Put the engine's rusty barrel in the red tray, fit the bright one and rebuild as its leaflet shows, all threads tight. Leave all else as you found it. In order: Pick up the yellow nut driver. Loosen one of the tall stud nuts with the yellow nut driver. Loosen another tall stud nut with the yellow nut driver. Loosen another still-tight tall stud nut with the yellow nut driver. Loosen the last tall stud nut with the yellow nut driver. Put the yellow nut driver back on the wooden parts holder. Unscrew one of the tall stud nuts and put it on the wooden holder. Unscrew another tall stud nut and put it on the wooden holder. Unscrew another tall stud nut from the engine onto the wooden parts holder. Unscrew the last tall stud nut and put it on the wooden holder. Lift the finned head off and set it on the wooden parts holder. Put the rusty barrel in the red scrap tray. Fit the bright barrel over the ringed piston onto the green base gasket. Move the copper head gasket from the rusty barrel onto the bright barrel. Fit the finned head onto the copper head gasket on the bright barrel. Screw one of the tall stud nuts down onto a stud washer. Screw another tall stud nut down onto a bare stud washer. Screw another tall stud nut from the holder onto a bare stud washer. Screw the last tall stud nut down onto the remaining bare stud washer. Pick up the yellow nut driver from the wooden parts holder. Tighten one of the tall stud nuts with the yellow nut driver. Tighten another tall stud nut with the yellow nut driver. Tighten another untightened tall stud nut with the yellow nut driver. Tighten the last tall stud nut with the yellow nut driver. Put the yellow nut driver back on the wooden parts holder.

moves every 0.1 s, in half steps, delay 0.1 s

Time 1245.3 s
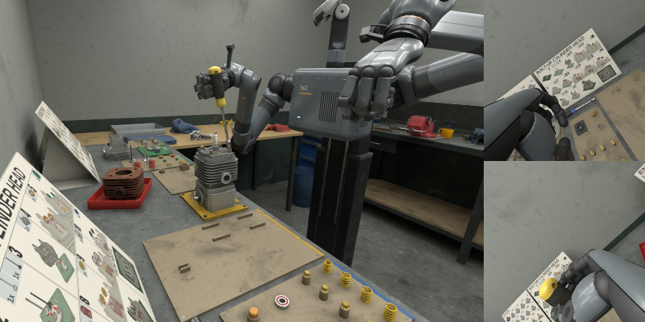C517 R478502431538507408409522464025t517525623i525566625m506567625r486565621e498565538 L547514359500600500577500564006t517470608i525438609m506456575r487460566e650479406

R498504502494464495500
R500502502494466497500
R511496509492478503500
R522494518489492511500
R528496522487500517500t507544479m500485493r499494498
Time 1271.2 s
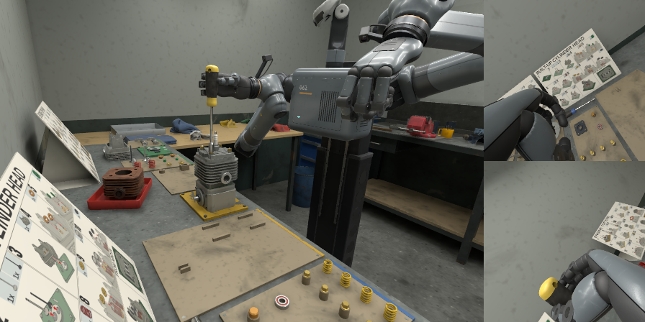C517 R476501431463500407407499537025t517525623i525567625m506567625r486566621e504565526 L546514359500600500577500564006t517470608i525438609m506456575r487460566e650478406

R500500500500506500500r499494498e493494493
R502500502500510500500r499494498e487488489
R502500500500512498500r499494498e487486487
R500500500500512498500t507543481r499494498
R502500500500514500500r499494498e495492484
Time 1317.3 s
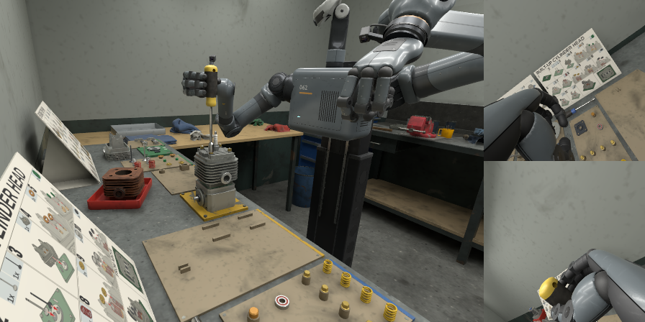C517 R474501431560500420420496440025t517525623i525567625m506567624r486565621e485552557 L546514359500600500577500564006t517470608i525438609m506456575r487460566e650478406

Rr499495498
R502500500500504500500r499495498
R502500502500514500500t505543480r499495498
R504502502500520500500r498495499
R506502501500522500500r498496499
R506502501500522500500r498495499
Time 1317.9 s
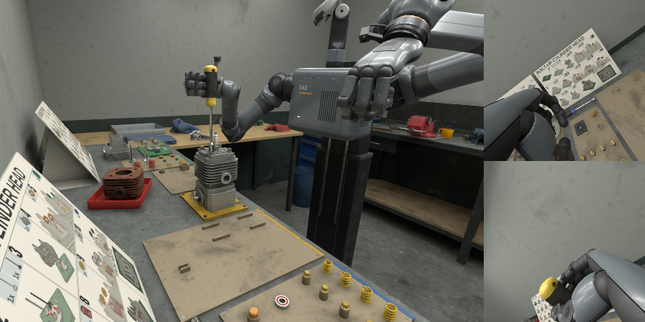C517 R474501431551500414414496449025t517525623i525567625m506567624r486565621e489557554 L547514359500600500577500564006t517470608i525438609m506456575r487460566e650478406

R502502502500518500500r499495499
R500502500500516500500i498472488r499494498
R500502500500516500500r499494498
R500502502500514500500t505542481r499493498
R500502502500512500500r499493498
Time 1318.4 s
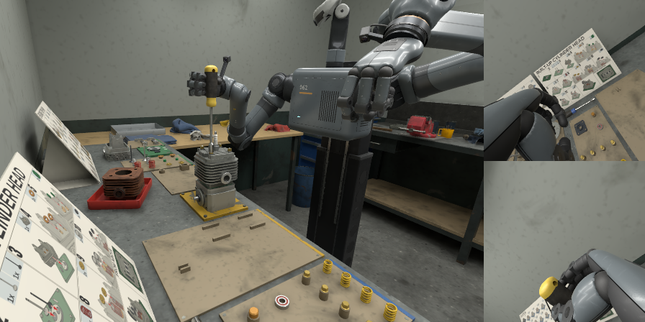C517 R474501431538501407407496462025t517526623i525568625m506567625r486566622e497564548 L547514359500600500577500564006t517470608i525438609m506456575r487460566e650478406

R500500500500498500500r499493498
Rr499493498
Rr499493498
Rr499493498
Rr499493498
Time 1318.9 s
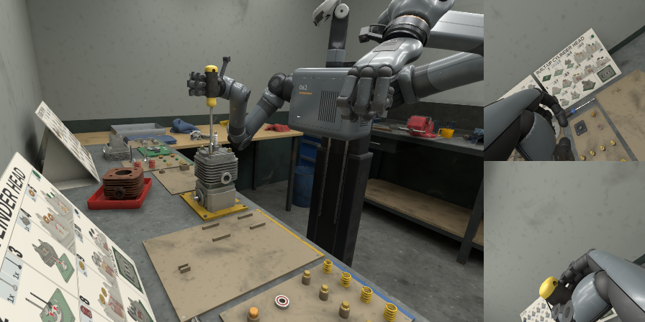C517 R474501431540501408408496460025t517526623i525568625m506568625r486566622e496564548 L546514359500600500577500564006t517470608i525438609m506456575r487460566e650478406

R500500500500502500500m500483492r499493498
R496502498500488500500r499493498
R494500499500476500500r499493498
R494496500500482500500r499493498
R496492500r499494498
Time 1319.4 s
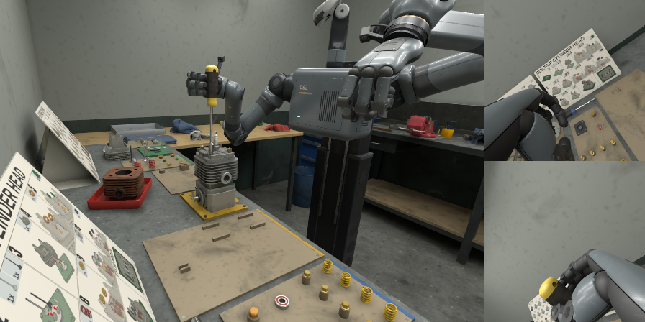C517 R474501431551501414414496449025t517525623i525567625m506567624r486565621e490558553 L546514359500600500577500564006t517470608i525438609m506456575r487460566e650478406

R500486500r499494498
R504482502r499494498
R502484502r499495498
R500494502500502500500m500485493r499495499
R504496500504510496500r499495499
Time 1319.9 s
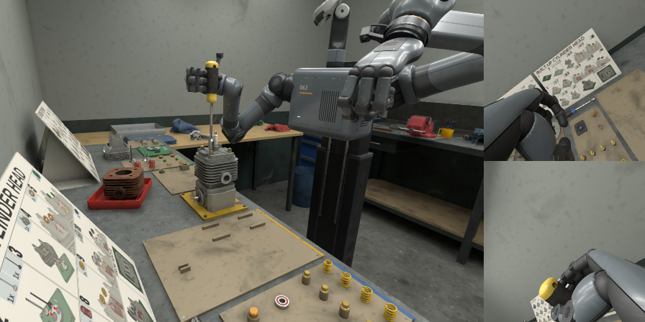C517 R474498431550501413414496450025t517525623i525566625m506566624r486565621e489557552 L547514359500600500577500564006t517470608i525438609m506456575r487460566e650478406

R510496499507518491500r499495499
R518496500511532487500r499494498
R520498504513544485500r499494498
R515500511513548483500t506544480r499494498
R507506515513546483500r499495499e518506448
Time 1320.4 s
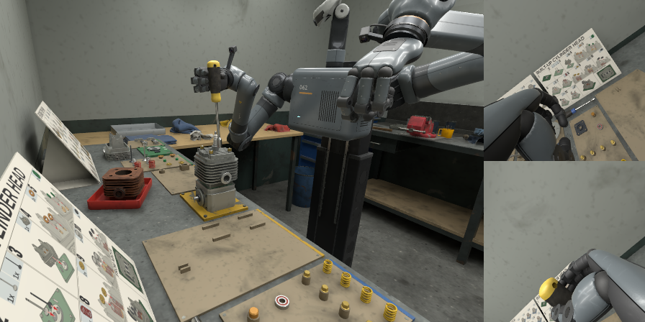C517 R476498431521506402403511480025t517525623i525566625m506566624r486565621e498564539 L547514359500600500577500564006t517470608i525438609m506456575r487460566e650478406

R501508516511536487500r499495499
R499506512507524491500r499495499
R500502506504512496500i498473489r499494498
R500500502502504498500r499494498
Rr499494498
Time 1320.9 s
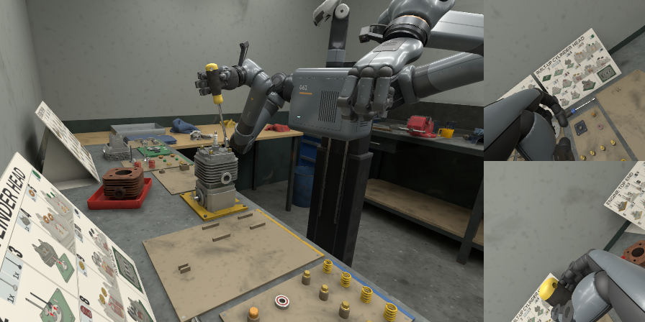C517 R476500434502510401402519500025t517525623i525566625m506566624r486565621e499564533 L547514359500600500577500564006t517470608i525438609m506456575r487460566e650478406

Rr499495499
Rr499495499
R502502500502498498500r499495498
R504506498502496498500r499494498
R502508498m500485494r499494498
R500506500r498495499
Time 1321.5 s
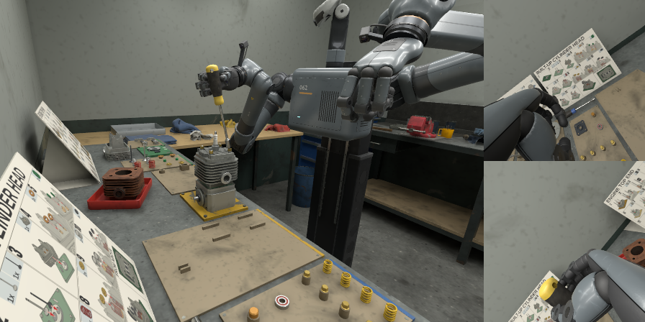C517 R476501434504511401402520498025t517525623i525566625m506566624r486565621e499564533 L547514359500600500577500564006t517470608i525438609m506456575r487460566e650478406

R500504500r498495499
R500502500500496500500r499495499
R500502500498484498500r499495498
R498502502494472497500r499494498
R496502502492464495500r499495498
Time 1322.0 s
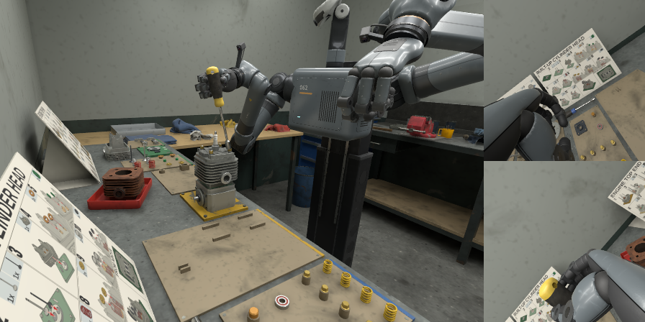C517 R477502433515509402403521487025t517525623i525566625m506566624r486565621e499565537 L547514359500600500577500564006t517470608i525438609m506456575r487460566e650478406

R498502502494464495500r498495499
R498502502494464497500r498495499
R500502502492466499500r498495499
R513498507490478505500r499494498
R523494514491492513500r499494498
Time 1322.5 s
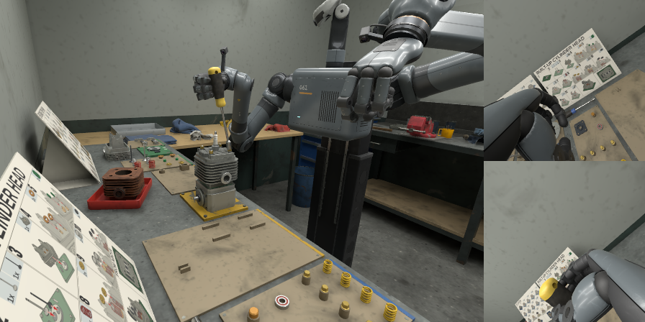C517 R478502434543501410412520458025t516525623i525566625m506567624r486565621e498565545 L546515359500600500577500564006t517470608i525438609m506456575r487460566e650478406

R531494515492500519500r499494498
R531498515490500519500r498495498
R529498516490500519500r498495499
R525500514491500517500r498495499
R517500509495500510500r498495499
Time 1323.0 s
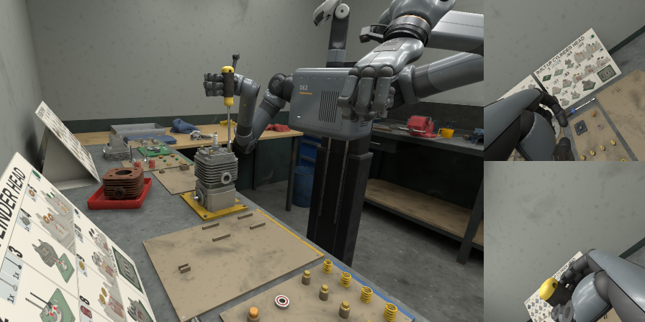C517 R486501438543501410410501457025t516525623i525566625m506567624r486565621e504569550 L547514359500600500577500564006t517470608i525438609m506456575r487460566e650478406

R506500503r499495498
Rr499495498
Rt507544480r498495499
Rr498495499
Rr498495499
R500500502500502500500r498495499
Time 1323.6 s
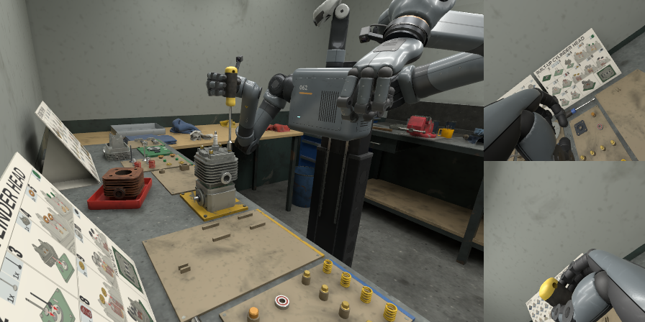C517 R487501439543501410410499457025t516525623i525566625m506567624r486565621e504569551 L546514359500600500577500564006t517470608i525438609m506456575r487460566e650478406

R502502502500510500500r498495499
R504502502500518500500r499495498
R506502501500522500500r499494498
R506500501500522500500r499495498
R504500500500520500500r498495499
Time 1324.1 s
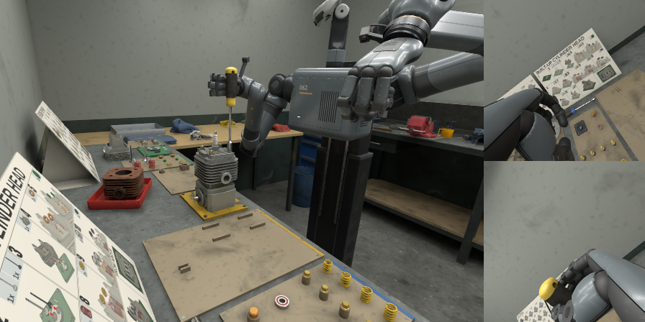C517 R487502439529501404404499471025t517525623i525566625m506567624r486565621e512573546 L547514359500600500577500564006t517470608i525438609m506456575r487460566e650478406

R500502500500516500500r498495499
R500502502500514500500t507543480r498494498
R500500502500516500500i498472488m500484493r499494498
R500500502500514498500t507542481r499493498
Rr499493498
